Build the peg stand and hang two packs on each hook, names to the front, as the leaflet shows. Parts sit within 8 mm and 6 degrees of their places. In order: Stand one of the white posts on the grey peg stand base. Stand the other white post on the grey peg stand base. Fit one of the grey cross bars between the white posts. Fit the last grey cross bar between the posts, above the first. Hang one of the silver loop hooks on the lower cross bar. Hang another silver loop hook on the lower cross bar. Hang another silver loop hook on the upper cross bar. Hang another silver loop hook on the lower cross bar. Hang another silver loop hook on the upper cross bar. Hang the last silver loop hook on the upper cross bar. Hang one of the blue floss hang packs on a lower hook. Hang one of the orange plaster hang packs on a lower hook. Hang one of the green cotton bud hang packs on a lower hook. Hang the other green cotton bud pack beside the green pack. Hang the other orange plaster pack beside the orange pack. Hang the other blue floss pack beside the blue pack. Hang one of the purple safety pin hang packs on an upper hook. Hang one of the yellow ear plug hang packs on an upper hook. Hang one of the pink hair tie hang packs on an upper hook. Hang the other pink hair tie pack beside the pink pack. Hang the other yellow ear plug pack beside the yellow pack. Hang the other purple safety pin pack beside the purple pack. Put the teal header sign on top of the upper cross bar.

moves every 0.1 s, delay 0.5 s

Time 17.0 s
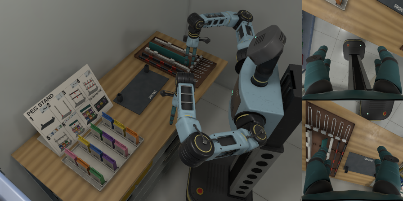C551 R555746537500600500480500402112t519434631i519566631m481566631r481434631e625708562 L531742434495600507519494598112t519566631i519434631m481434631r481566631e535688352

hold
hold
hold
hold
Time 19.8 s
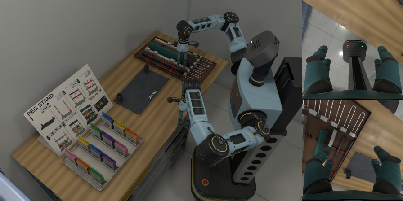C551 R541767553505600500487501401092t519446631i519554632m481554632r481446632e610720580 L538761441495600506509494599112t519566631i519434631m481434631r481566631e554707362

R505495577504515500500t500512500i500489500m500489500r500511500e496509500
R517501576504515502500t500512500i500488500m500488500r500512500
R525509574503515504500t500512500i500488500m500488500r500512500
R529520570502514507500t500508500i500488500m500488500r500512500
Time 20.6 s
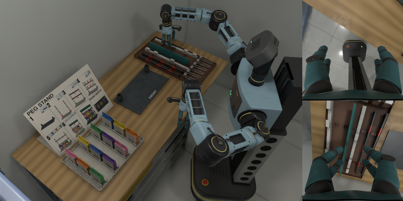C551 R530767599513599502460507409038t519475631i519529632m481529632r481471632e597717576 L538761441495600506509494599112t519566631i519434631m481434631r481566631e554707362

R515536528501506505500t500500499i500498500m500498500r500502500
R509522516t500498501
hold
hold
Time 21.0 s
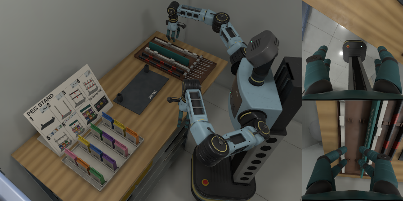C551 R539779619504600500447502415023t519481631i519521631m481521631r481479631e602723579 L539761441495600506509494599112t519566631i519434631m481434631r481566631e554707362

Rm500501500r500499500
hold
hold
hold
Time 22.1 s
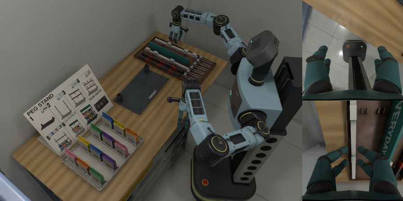C551 R543789626500600501443501418020t519482631i519518631m481518631r481482631e603727579 L538761441495600506509494599112t519566631i519434631m481434631r481566631e554707362

R500526497499499501500
R500525497
R501522498
R501519498
R501515498500500500500
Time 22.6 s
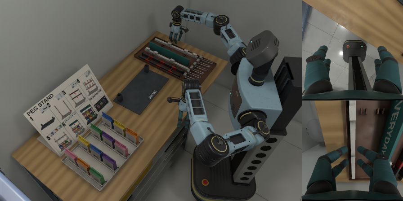C551 R542790626500600500443500418020t519482631i519518631m481518631r481482631e603727579 L539761441495600506509494599112t519566631i519434631m481434631r481566631e554707362

R500511498
R500507498
hold
Rt500497501
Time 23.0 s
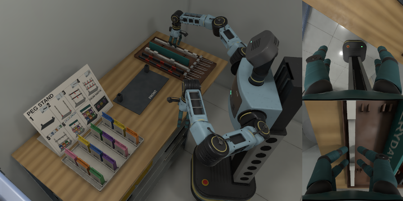C551 R542799625500600499443499418020t519482631i519518631m481518631r481482631e602730579 L538761441495600506509494599112t519566631i519434631m481434631r481566631e554707362

Rr500498501
Rt500496501r500497501
hold
Rt500498501i500494500m500495500r500503501
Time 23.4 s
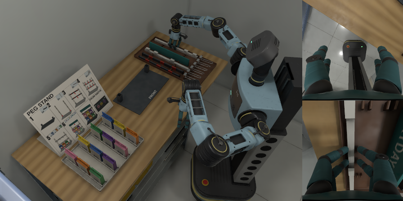C551 R542802625500600499443500418018t519484631i519518631m481518631r481483631e601730579 L539761441495600506509494599112t519566631i519434631m481434631r481566631e554707362

Rr500504501
Rt500499501m500495500r500504500
Rm500495500r500501500
Rt500505498i500489495m500490496r500511495
Rt500518492i500471484m500472485r500529484
Rt500528484i500458469m500460470r500542469
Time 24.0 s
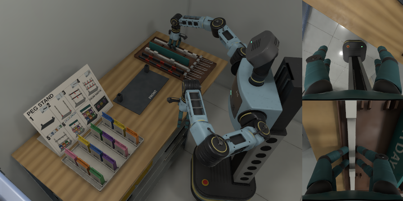C551 R542803625500600499443500418014t519484630i519515631m481516631r481484631e601731579 L538761441495600506509494599112t519566631i519434631m481434631r481566631e554707362

Rt500529482i500457465m500457465r500544465
hold
Rt500524485
Rt500520488i500466471m500466472r500535471
Ri500465471m500466471
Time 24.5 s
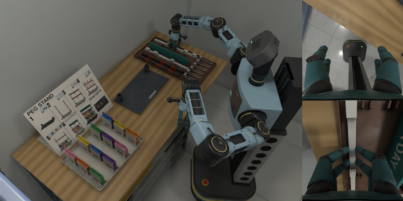C551 R542803625500600499443499418010t519486630i519513631m481513631r481486631e601731579 L538761441495600506509494599112t519566631i519434631m481434631r481566631e554707362

R501500500t500494506i500508504m500503504r500497504
R501495500
R502488500t500496505r500498503
R502480500t500499503m500497501r500502502
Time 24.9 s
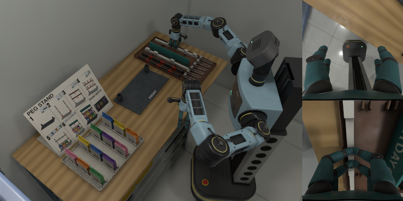C551 R542802625500600499443499418000t519495625i519504627m481504627r481495627e601730579 L539761441495600506509494599112t519566631i519434631m481434631r481566631e554707362

R502473499t500503500
R501469498i500496499m500495498r500504498
R501474498t500515492i500476488m500476486r500523486
Rt500525484i500461473m500462470r500537470
Rt500528479i500459464m500457460r500542461
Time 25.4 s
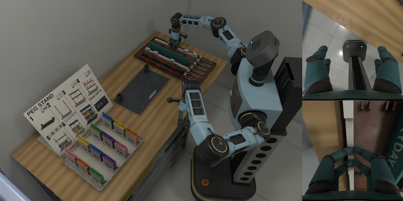C551 R542801625500600499443500418003t519492630i519510631m481508631r481493631e601730579 L538761441495600506509494599112t519566631i519434631m481434631r481566631e554707362

Rt500527480i500460465m500458461
Rt500526480i500461465m500459461r500540462
Rt500520485i500467473m500466470r500534470
Rt500502496i500487491m500487489r500513489
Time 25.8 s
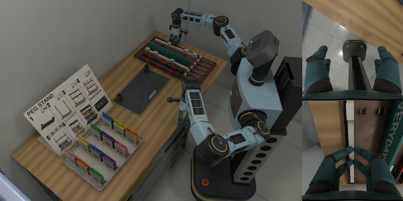C551 R542792625500600499443499418000t519496630i519508630m481506631r481495631e604728580 L539761441495600506509494599112t519566631i519434631m481434631r481566631e554707362

Rt500485501i500511500m500512499r500488499
Rt500481502i500518502m500519501r500481501
Rt500484503
Rt500492502i500511502m500511502r500489502
Ri500504501m500504501r500496501
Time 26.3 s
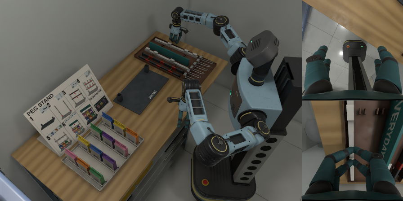C551 R542791625500600499443499418000t519496628i519505629m481505630r481495630e603728580 L538761441495600506509494599112t519566631i519434631m481434631r481566631e554707362

Rt500501500
Ri500499500m500499500r500501500
Ri500499500
Rt500501500
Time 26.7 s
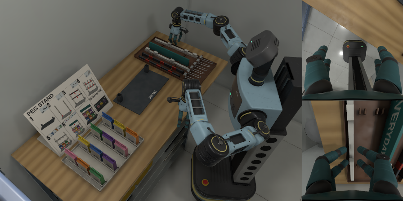C551 R542791625500600499443499418026t519478630i519520630m481520631r481480630e603728580 L538761441495600506509494599112t519566631i519434631m481434631r481566631e554707362

Ri500499500m500499500r500501500
Rm500499500
Rt500501500i500499500m500498500r500502500
Ri500499500m500499500r500501500
hold
R501503498
R502507497
R502512496
R502514496
R501514496501499500500
R501513496
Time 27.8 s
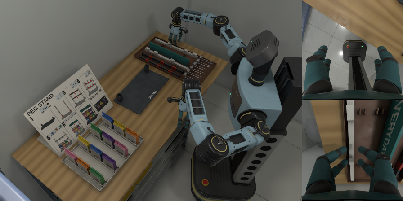C551 R542791625500600499443499418024t519480631i519520631m481520631r481480631e603728580 L538761441495600506509494599112t519566631i519434631m481434631r481566631e554707362

R501510496
hold
R501501498
hold
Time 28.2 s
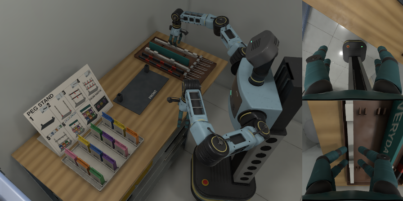C551 R542795624500600499443499418024t519480631i519520631m481520631r481480631e604729580 L538761441495600506509494599112t519566631i519434631m481434631r481566631e554707362

hold
R501502499
R501506499
R501508499
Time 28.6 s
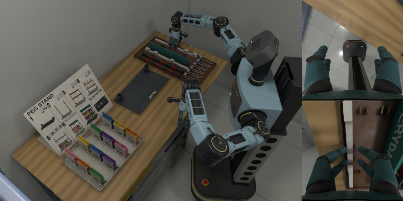C551 R542798624500600500444500417024t519480631i519520631m481520631r481480631e604729580 L538761441495600506509494599112t519566631i519434631m481434631r481566631e554707362

R500508498
R499504496
R498502494
R497500493
R497499493
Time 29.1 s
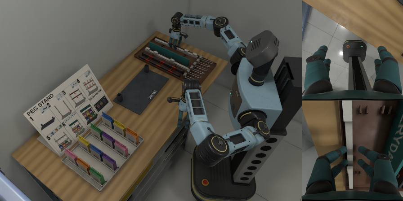C551 R542800624500600500444500417024t519480631i519520631m481520631r481480631e604730580 L538761441495600506509494599112t519566631i519434631m481434631r481566631e554707362

R498499495
Rt500502500i500496499m500496499r500503499
Rt500505499i500491498m500491498r500509498
Rt500508497i500488496m500488496r500512496
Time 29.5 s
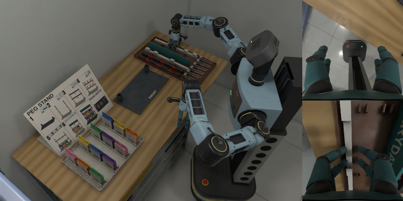C551 R542802623500600500444500417024t519480631i519520631m481520631r481479631e604730580 L539761441495600506509494599112t519566631i519434631m481434631r481566631e554707362

Rt500506498i500492497m500492497r500509497
Rt500502500i500498500m500498500r500504499
R500497499t500494502i500510503m500510503r500494502
R501493500500501500500t500494502i500510503m500510503r500492503
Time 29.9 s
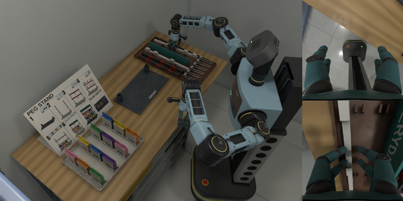C551 R541801622500600500444500417023t519480631i519519631m481519631r481480630e603730580 L539761441495600506509494599112t519566631i519434631m481434631r481566631e554707362

R501493502500502500500t500494502
R502494505500503500500t500498501r500497501
R502499506
R502503504
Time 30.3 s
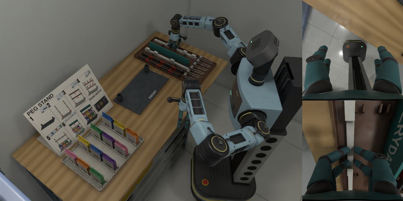C551 R541801622500600500444500417011t519485630i519512629m481512629r481485629e603730580 L539761441495600506509494599112t519566631i519434631m481434631r481566631e554707362

R501505501
R500506499
R500505498
R500505497
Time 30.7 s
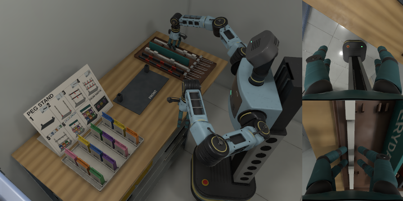C551 R541800623500600500442500419024t519480631i519519631m481520631r481479632e603730580 L538761441495600506509494599112t519566631i519434631m481434631r481566631e554707362

R500503497
hold
hold
hold
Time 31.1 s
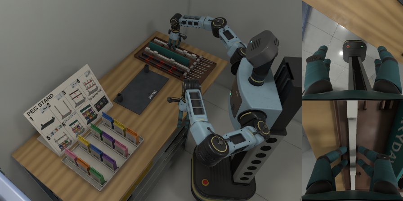C551 R541802624500600500442500419024t519480631i519520631m481520631r481479631e602730579 L538761441495600506509494599112t519566631i519434631m481434631r481566631e554707362

Rt500506499i500496500m500495500r500506499
R501499499t500506499
Rt500505500i500496500r500506500
Rt500499500i500496500m500495500r500505500
Ri500496500m500495500r500499500
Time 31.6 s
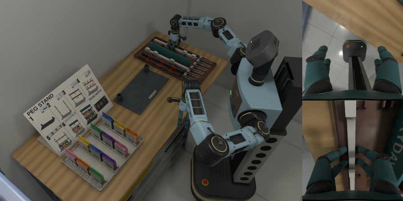C551 R541803623500600500441500419024t519480631i519520631m481520631r481479631e601731579 L538761441495600506509494599112t519566631i519434631m481434631r481566631e554707362

Ri500496500
Ri500496500m500501500
Ri500495500
Rt500505498i500492497m500491497r500509497
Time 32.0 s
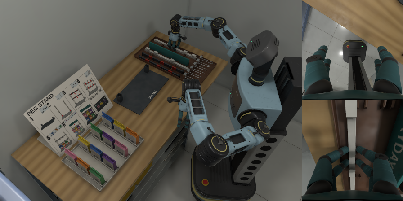C551 R541803623500600500441500419016t519484631i519516631m481515631r481484631e601731579 L539761441495600506509494599112t519566631i519434631m481434631r481566631e554707362

Rt500518492i500475485m500472485r500528486
Rt500529484i500461470m500459470r500542472
Rt500531482i500458465m500458465r500545466
hold
Rt500529483r500543467
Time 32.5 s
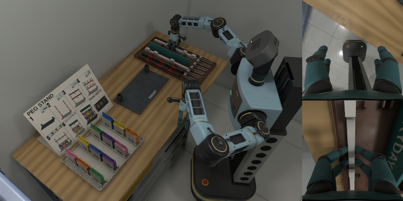C551 R541803623500600500441500419014t519482631i519512631m481514631r481482631e601731579 L538761441495600506509494599112t519566631i519434631m481434631r481566631e554707362

hold
hold
hold
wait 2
R501493498
